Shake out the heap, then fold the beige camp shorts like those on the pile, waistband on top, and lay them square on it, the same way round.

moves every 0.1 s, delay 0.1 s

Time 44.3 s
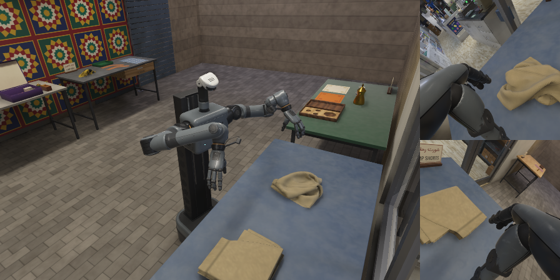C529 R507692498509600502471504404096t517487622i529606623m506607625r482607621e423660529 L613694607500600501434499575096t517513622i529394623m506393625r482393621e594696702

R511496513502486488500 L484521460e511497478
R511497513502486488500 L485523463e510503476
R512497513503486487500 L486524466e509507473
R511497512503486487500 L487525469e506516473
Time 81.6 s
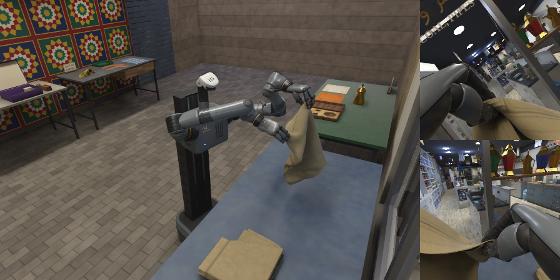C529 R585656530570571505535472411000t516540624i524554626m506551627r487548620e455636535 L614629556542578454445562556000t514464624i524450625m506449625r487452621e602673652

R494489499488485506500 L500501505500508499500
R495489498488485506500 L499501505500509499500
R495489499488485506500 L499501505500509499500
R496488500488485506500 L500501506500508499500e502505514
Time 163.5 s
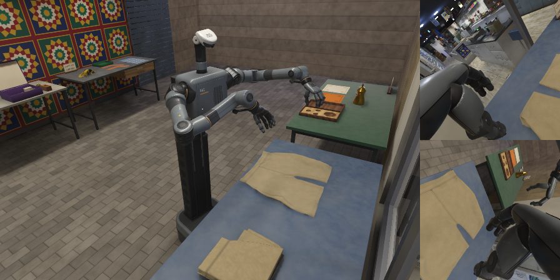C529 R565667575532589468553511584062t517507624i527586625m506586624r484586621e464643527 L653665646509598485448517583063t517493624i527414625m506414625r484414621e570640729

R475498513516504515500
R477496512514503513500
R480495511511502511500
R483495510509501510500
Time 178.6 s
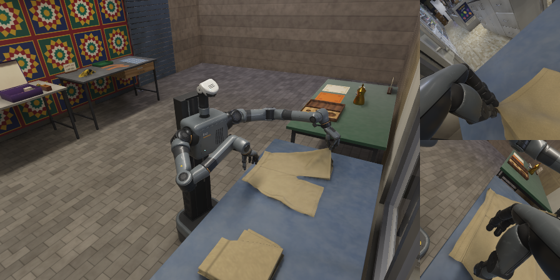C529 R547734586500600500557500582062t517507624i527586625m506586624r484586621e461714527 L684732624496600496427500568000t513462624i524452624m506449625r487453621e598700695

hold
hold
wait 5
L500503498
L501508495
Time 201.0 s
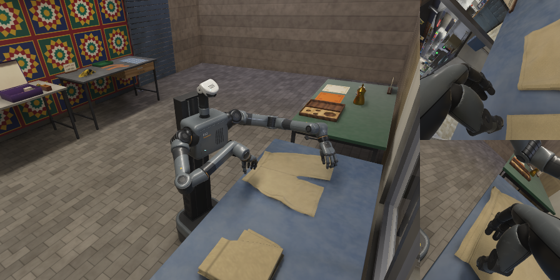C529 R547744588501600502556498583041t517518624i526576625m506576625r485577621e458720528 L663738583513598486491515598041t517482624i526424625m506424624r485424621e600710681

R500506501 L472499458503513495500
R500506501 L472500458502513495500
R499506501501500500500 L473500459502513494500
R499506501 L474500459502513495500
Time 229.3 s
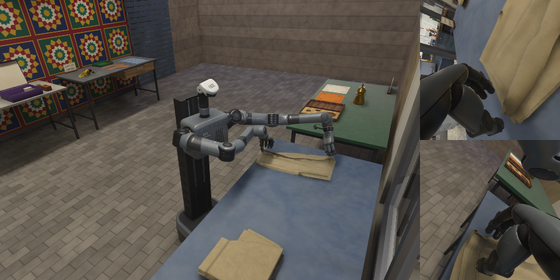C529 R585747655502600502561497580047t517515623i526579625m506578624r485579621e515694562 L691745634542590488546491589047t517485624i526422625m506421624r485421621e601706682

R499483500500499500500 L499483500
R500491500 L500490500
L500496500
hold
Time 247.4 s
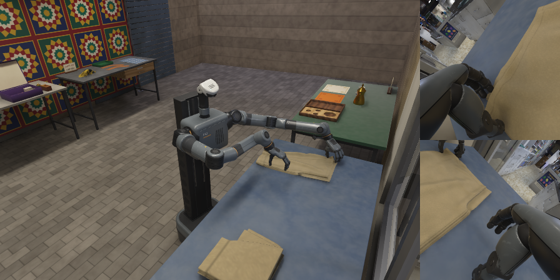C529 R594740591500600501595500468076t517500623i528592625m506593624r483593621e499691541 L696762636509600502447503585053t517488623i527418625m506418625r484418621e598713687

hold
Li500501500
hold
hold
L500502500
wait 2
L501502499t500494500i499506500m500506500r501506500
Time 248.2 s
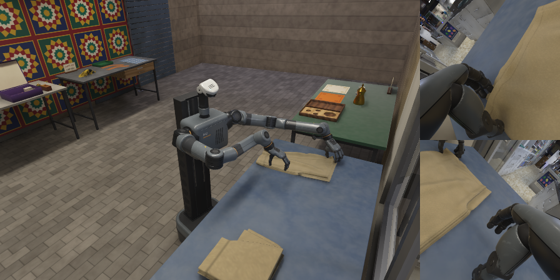C529 R594740591500600501595500468076t517500623i528592625m506593624r483593621e499691541 L696762636509600502447503585053t516488623i527418625m506418625r484418621e598713687

L502502498t500490500i499511500m500510500r501510500
L502502497t501486499i499507500m500503499r501506500
L502502497t503473494i499514497m500506498r500505500
L502502497t504464488i499519495m500510497r500504500
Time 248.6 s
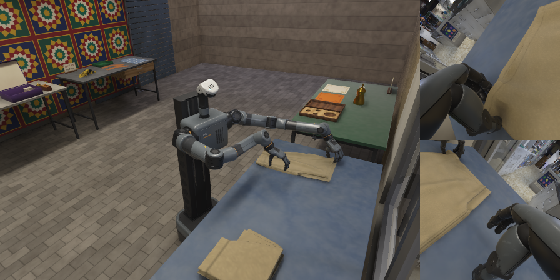C529 R594740591500600501595500468076t517500623i528592625m506593624r483593621e499691541 L697762635509600502447503585035t517478623i526427625m506425624r485426621e598713686

L502501498t503473491r501506500
L502500498t501489496i499509498m500508499r501507500
L501500497t500501502i500504500m500503501r501507500
Lt499505503i500502500r501506500
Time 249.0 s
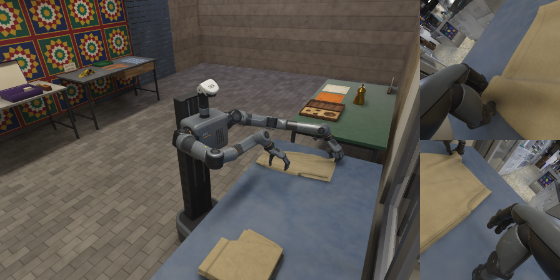C529 R594740591500600501595500468076t517500623i528592625m506593624r483593621e499691541 L697763634508600502447503585002t518455617i525438622m506436622r486433621e599713684

L501500499t499507504i500501501r500505500
Lt499506503m500500501r500504500
Lt500506502i500499501
Lt500504502r500502500
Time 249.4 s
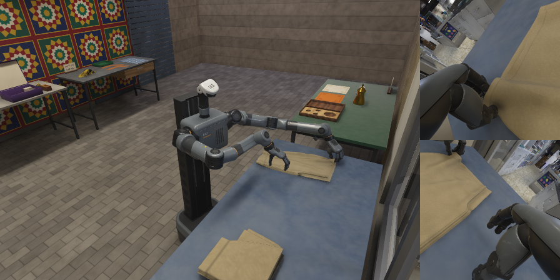C529 R594740591500600501595500468076t517500623i528592625m506593624r483593621e499691541 L698763634509600502447503585008t517462621i525439623m506436624r486439621e599712683

Lt500504502r500502500
Lt500503501
Lt500503501i500499501
L500499500i500499501r500501500
L500497500
L500493500m500501500
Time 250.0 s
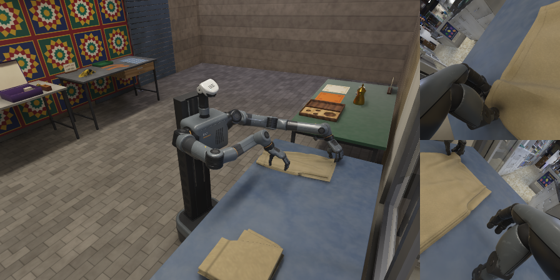C529 R594740591500600501595500468076t517500623i528592625m506593624r483593621e499691541 L698762634509600502447503585013t517467623i525438624m506436624r486442621e599712683

L500489500
L499491500r500501500
hold
Lm500500501
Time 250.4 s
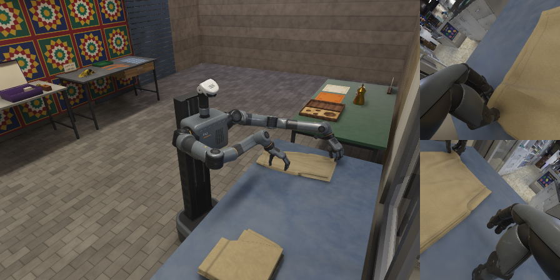C529 R594740591500600501595500468076t517500623i528592625m506593624r483593621e499691541 L698759634509600502447503585014t517468623i525437625m506437624r486442621e599711684

hold
hold
L500494501t500506501i500495501m500495501r499494501
L499488502t499519501i502482501m500483501r498478502
L497483504500499500500t500530500i503472500m500478500r497467500
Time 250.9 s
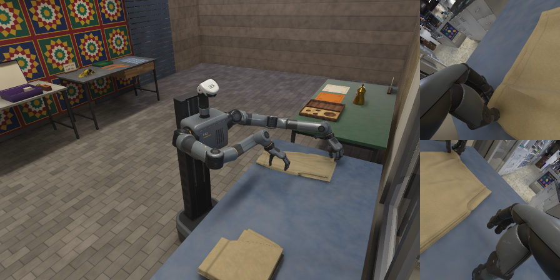C529 R594740591500600501595500468076t517500623i528592625m506593624r483593621e499691541 L698758634509600502447503585016t517469624i525436625m506436625r486442621e599711684

L494482505500497501500t500527499i502475499m500476499
L492483507499494501500m500483499
L490486508499492502500r499493499
L488488508499490502500t500502500
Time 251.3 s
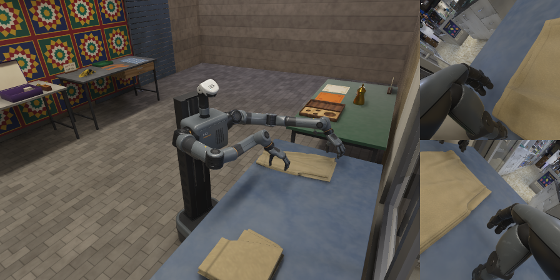C529 R594740591500600501595500468076t517500623i528592625m506593624r483593621e499691541 L696751636508600502443503582073t517499624i528408625m506409625r484410622e598709690

L486489508499490502500
L482491508499491502500
L480492508499491502500
L477493509499490502500
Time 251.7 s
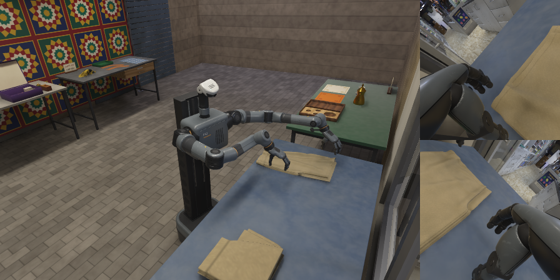C529 R594740591500600501595500468076t517500623i528592625m506593624r483593621e499691541 L688746640504600502430502572078t517501624i528406625m506406625r483406621e593706704

L475494509499490502500e485484528
L472496509499491502500
L470497509499491502500
L474498508499492502500
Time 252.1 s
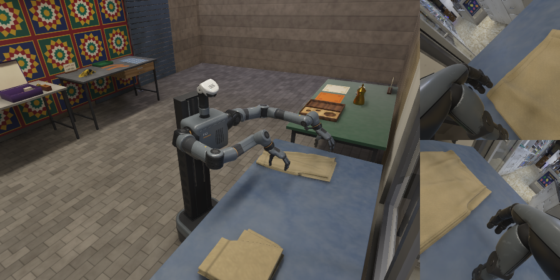C529 R594740591500600501595500468076t517500623i528592625m506593624r483593621e499691541 L679744644502600501422501562078t517501624i528406625m506406625r483406621e587701714

L479499507499494502500
L488501505500497502500
L496501502
hold
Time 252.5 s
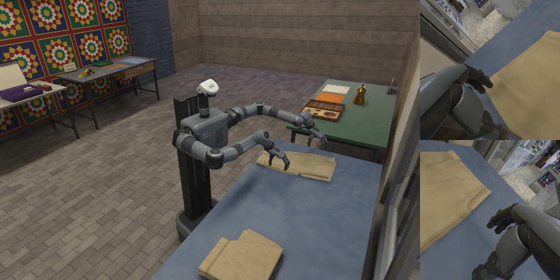C529 R594740591500600501595500468076t517500623i528592625m506593624r483593621e499691541 L670744648500600500416500554078t517501624i528406625m506406625r483406621e582700721

hold
hold
R499500499 L499500499 B500500501
R499500498 L499500497 B500500503
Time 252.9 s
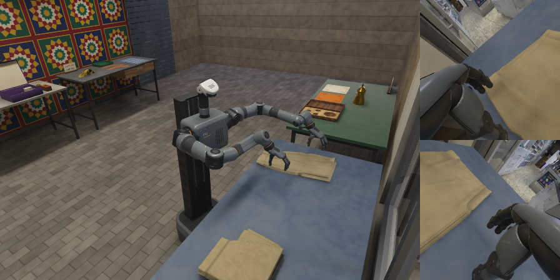C529 R594740591500600501595500468076t517500623i528592625m506593624r483593621e499691541 L670744648500600500416500555078t517501624i528406625m506406625r483406621e582700720

R499500498 L500500496 B500500505
R499499498 L500499496 B500500508
R498499497500501500500 L500500495500501500500 B500500510
R498500495 L500500493 B500500512
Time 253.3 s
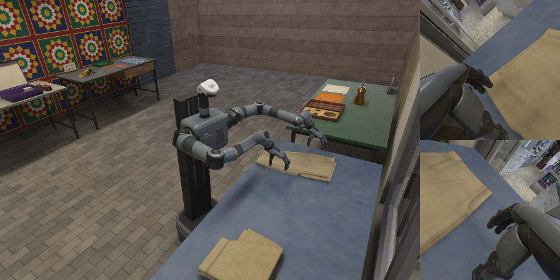C529 R595740592500600501595500470076t517500623i528592625m506593624r483593621e500691540 L670744649500600500416500554078t517501624i528406625m506406625r483406621e581700722

R497500493500502500500 L500500490500502500500 B500500514
R496500490500502500500 L500500486500502500500 B500500516
R495500489500503500500 L501500483499502500500 B500500517
R494500488500503500500 L501499481499503500500 B500500518
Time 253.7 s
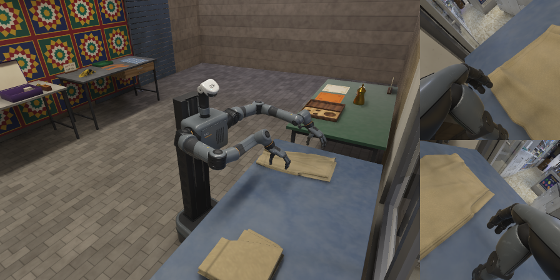C529 R595740594500600501596500471076t517500623i528592625m506593624r483593621e502691540 L670744652500600500415499552078t517501624i528406625m506406625r483406621e581699723

R494500486499503500500 L501499479500504500500e510505489 B500500520
R494500485499504500500 L501500477500503500500e510508488 B500500521
R493500484500504500500 L501501475500503500500e510510487 B500500522
R493500484500504500500 L501500473500504499500e511509486 B500500523
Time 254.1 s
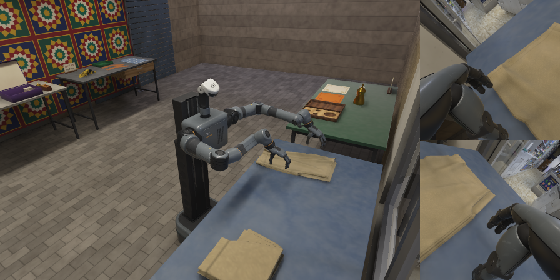C529 R596740595500600500596500472076t517500623i528592625m506593624r483593621e506691538 L670744655499600500414499551078t517501624i528406625m506406625r483406621e580702725

R492500482500504500500 L500500472500504500500e511508486 B500500524
R492500482500504500500 L501500471500504500500e512506485 B500500524
R492500481500505501500 L502500469499505500500 B500500524
R492500480500505501500 L502499469499505500500 B500500523
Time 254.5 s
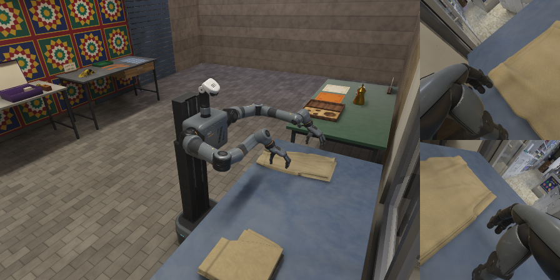C529 R596740596500600500596500472076t517500623i528592625m506593624r483593621e509691536 L670744656499600500414500551078t517501624i528406625m506406625r483406621e580705726

R491500480500504500500 L501500469500505500500 B500500524
R491500481500504500500 L501500469500504500500 B500500524
R492500481500505500500e489495490 L501500470500504500500 B500500523
R492499481500505500500e489495490 L501500470500505499500 B500500522
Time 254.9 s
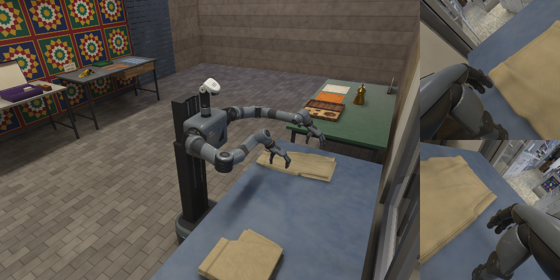C529 R596740596500600501596500473076t517500623i528592625m506593624r483593621e511691533 L670744656499600500414499551078t517501624i528406625m506406625r483406621e580709725

R492499481500504500500 L501500470500505500500 B500500521
R492500481500504500500 L501499470500504500500 B500500520
R493501482500504500500 L501500472500504500500 B500500518
R493500484500504500500 L501500474500504500500 B500500516
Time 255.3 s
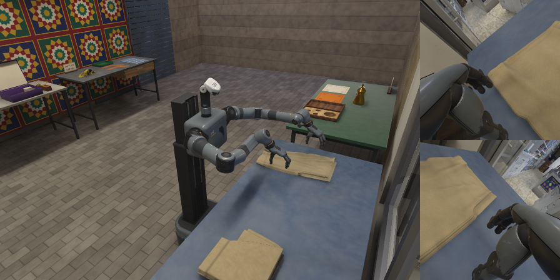C529 R596740595500600501596500472076t517500623i528592625m506593624r483593621e513691531 L670744655499600500414499551078t517501624i528406625m506406625r483406621e580711723

R493500485500504500500 L501500475500504500500 B500500515
R494500487500503501500 L501500478499503499500 B500500514
R495500487500503501500 L501500481499502499500 B500500512
R495500489500503500500 L501500483500502500500e506499490 B500500510
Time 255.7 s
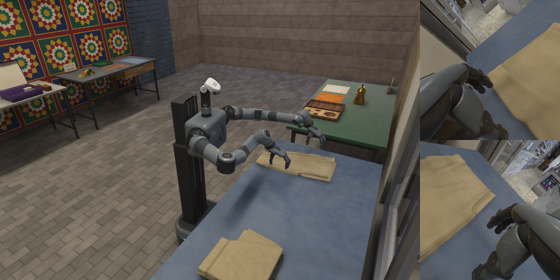C529 R596740594500600501596500472076t517500623i528592625m506593624r483593621e514691530 L670744653500600500414500552078t517501624i528406625m506406625r483406621e580713722

R496500490 L501500484500503500500e506497491 B500500507
R496500491500502500500 L500499486 B500500505
R497500493 L500500489500502500500
R498499496500501500500 L500500492
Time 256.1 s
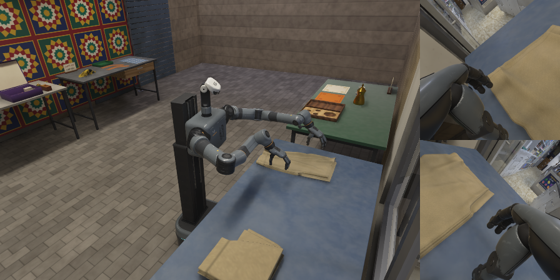C529 R595740593500600501595500470076t517500623i528592625m506593624r483593621e513690528 L670744651500600500415500553078t517501624i528406625m506406625r483406621e581712720

R498499497499501500500 L500500494
R498500497 L500500496
L500499497
hold
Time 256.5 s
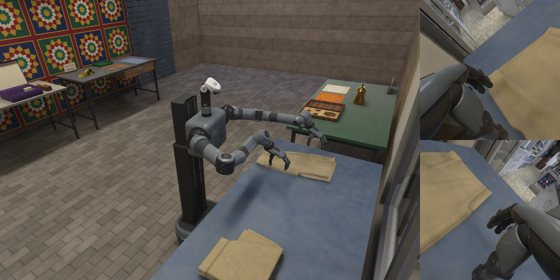C529 R594740592500600500595500469076t517500623i528592625m506593624r483593621e512690528 L670744649500600500416500554078t517501624i528406625m506406625r483406621e581712719

L500500500
hold
hold
hold
R506500503500501500500t500498500i500503500m500503500r500503500 L495500500
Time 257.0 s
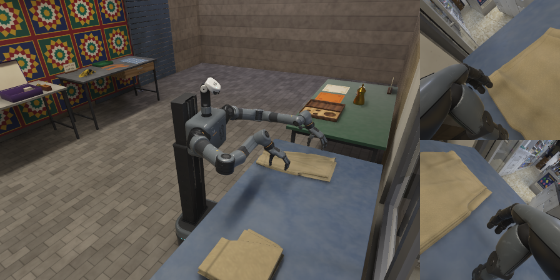C529 R594740591500600500595500469076t517500623i528592625m506593624r483593621e512690528 L670744648500600500416500554078t517501624i528406625m506406625r483406621e581712719

R513500507 L490500499
R520501511501502500500t500498500m500502500 L486501499499499500500
R525502513501503499500 L483503500499499501500
R526503513501504499500 L482504499499499501500
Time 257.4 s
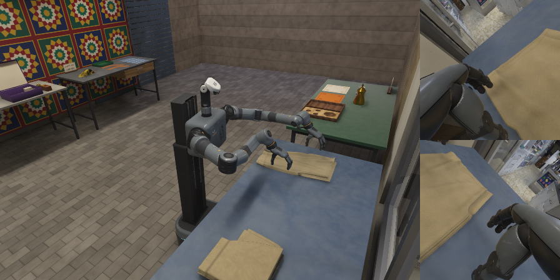C529 R601740594500600501594500467081t517498623i528595625m506596624r483595621e519692533 L665744648500600499415500553078t517501624i528406625m506406625r483406621e579713722

R525504512501504499500 L483505499499499501500
R523505511501504499500 L484506499499499501500
R523506511501504499500 L486506499499499501500
R522507511501503500500 L489506500499499501500
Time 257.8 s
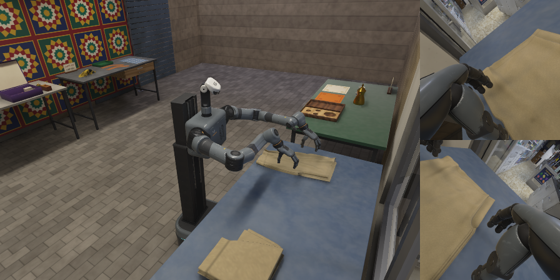C529 R610742599501600502593500462081t516498623i528595625m506596624r483596621e525693539 L659746648499600498414500552078t517501624i528406625m506406625r483406621e576714726

R520508510501503500500e514500518 L490508500499499501500
R519509509501504499500 L492508500499499500500
R519509508501504499500 L494509499499499500500
R517511507501503499500 L497508500499499501500
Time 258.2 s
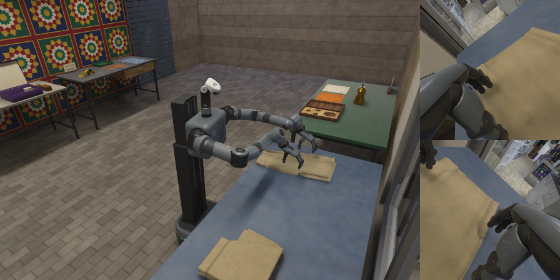C529 R621746604501600503590500456081t517498623i528595625m506596624r483596621e533695549 L654750648498600496413500550078t517501624i528406625m506406625r483406621e574717729

R516513506501503499500 L498510500
R515517506501503499500 L499511500
R513520505501503499500 L499513500
R510519504 L500512500
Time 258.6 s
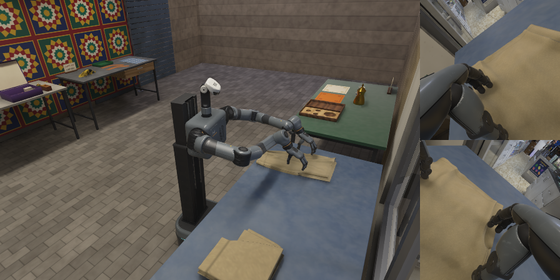C529 R627751606502600504588500453081t517498623i528595625m506596624r483596621e535697554 L653753648497600495413500550078t517501624i528406625m506406625r483406621e573718729

R507514502500502499500 L500509500
R503507501
hold
hold
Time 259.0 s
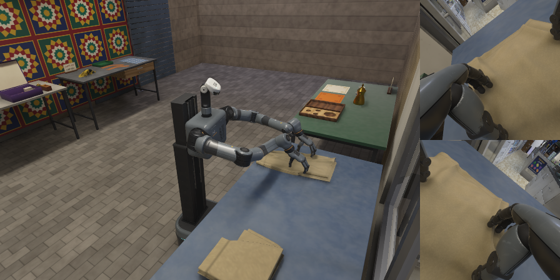C529 R630757607503600505587500451081t517498623i528595625m506596624r483596621e537701558 L653758648497600495413500550078t517501624i528406625m506406625r483406621e572720729

R500500500
L500500500
R501502501 L500503500
R501504501 L500505500500499499500
R501506502 L499505499
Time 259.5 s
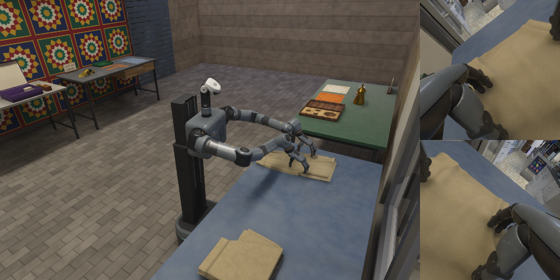C529 R630758607503600505587500451081t517498623i528595625m506596624r483596621e537701559 L653758648497600495413500549078t517501624i528406625m506406625r483406621e572720729

R501506502500500501500 L499505499500500499500
R502505503 L499506500
R502505502 L500506500500500499500
R501504501 L500504500
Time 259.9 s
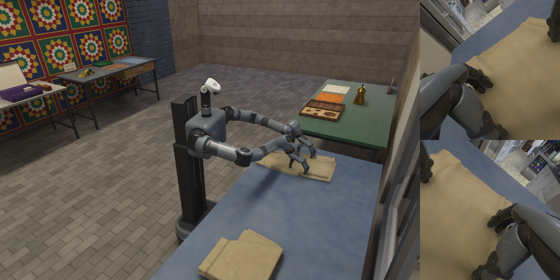C529 R631760608502600505587501451081t517498623i528595625m506596624r483596621e538702561 L653760648499600495413501549078t517501624i528406625m506406625r483406621e571721729

R500503500 L500503500
R500502500 L500502500
R500502500 L500503500
hold
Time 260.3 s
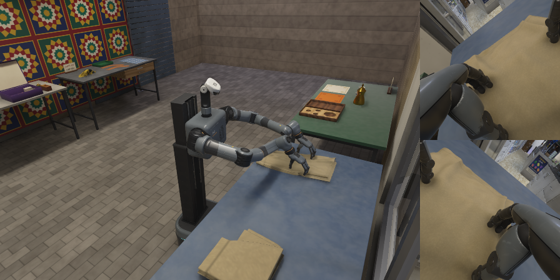C529 R631762609502600505587500451081t517498623i528595625m506596624r483596621e538703561 L653761648499600495413502549078t517501624i528406625m506406625r483406621e571722729

hold
R500501500
hold
Rm500500501
R500502500 Lt500499500
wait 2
R501503500 L500503500
R501504500
Lm500500499
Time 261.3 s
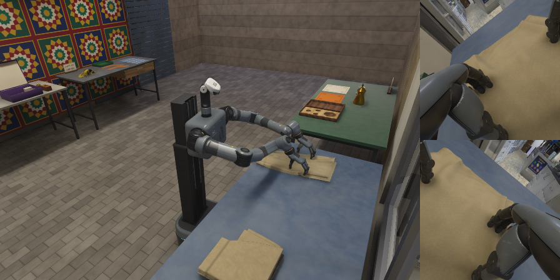C529 R631762609503600504587500451081t517498623i528595625m506595625r483596621e538703561 L653761648500600495413502549078t516501624i528406625m506406625r483406621e571722729

R500504500 Lt501499500
Lm500501500
hold
Rt500503500i500497500m500498500r500497500 Lt501496500i500504500m500504500r500502500
Rt500506500i500495500m500495500r500495500 Lt500494500i499506500m500506500r500504500
Rr500495500 Lt500494500
Rt500506500i500495500m500495500r500495500 Lt500493500i499506500m500506500r500504500
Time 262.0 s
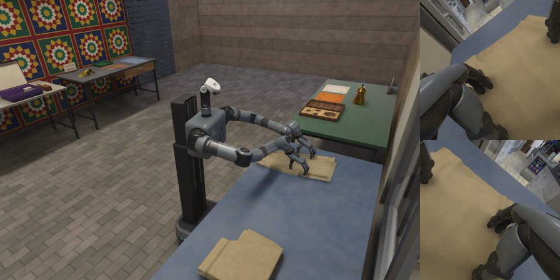C529 R631762609503600504587499451076t517501623i528592625m506595624r483592621e538703561 L653762648499600495413502549072t517499623i527410625m506409624r483409621e571722729

Rt500506500i499495500m500495500r500495500 Lt500493500i499506500m500505500r500504500
Rt500506500i499495500m500495500r500495500 Li499506500m500505500r500504500
Rt500506500i499495500m500495500r500495500 Lt500493500i499506500m500505500r500505500
Rt500506500i499495500m500495500r500495500 Li499505500m500505500r500505500
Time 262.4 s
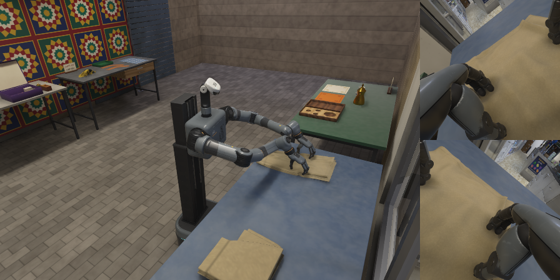C529 R631762609503600504587500451067t516506623i527588625m506591624r484586621e538703561 L653761648499600495413502549062t517495623i527417625m506414624r484414621e571722729

Ri499495500m500495500r500495500 Lt500493500i500505500m500505500r500505500
Rt500505500i499495500m500495501r500495500 Li500505500m500505500r500505500
Rt500505500i500495500m500495501r500495500 Lt500494500i500505500m500505500r500505500
Rt500505500i500495500m500495500r500495500 Lt500494500i500505500m500505500r500505500
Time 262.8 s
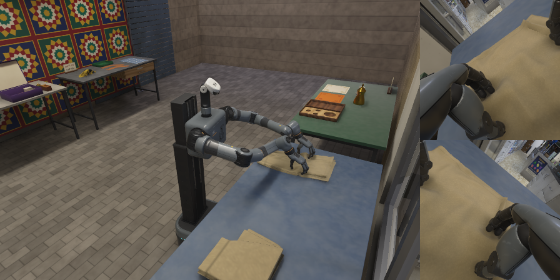C529 R631762609503600504587500451058t516510623i527582625m506587624r485579621e538703561 L653761648499600495413502549052t517490623i526423625m506419624r485420621e571722729

Rt500505500i500495500m500495500r500495500 Li500505500m500505500r500505500
Ri500495500m500495500r500495500 Lt500494500i500505500m500504500r500505500
Rt500505500i500495500m500495500r500495500 Li500505500m500504500r500505500
Ri500495500m500495500r500495500 Lt500495500i500505500m500504500r500506500
